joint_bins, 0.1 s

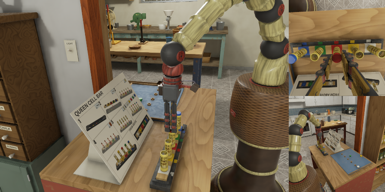R joints -32 34 20 70 0 56 53, 623 375 138, 0 0 -100, 36 93 0, 26. Torso joints 263. Base. Camera 750 1093 595, -3 -91 -42, -100 5 -4

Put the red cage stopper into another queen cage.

128 128 128 128 128 127 128 34 128 128 128 128
